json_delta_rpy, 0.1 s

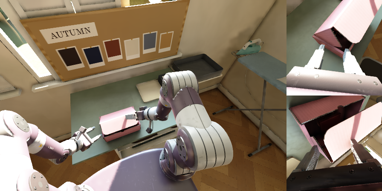R 391 -114 963, 54 54 -65, -19 83 53, 84. L 378 124 941, 49 -57 -66, -86 -42 -28, 50. Base. Head -22 51. Camera 11 -27 1641, 58 -23 -78, -37 -93 0

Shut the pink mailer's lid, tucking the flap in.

{"left": {"position": {"x": 0.4, "y": -3.4, "z": 14.3}, "rotation": {"roll": 0.9, "pitch": 1.8, "yaw": -2.0}, "grip": 0.85}}
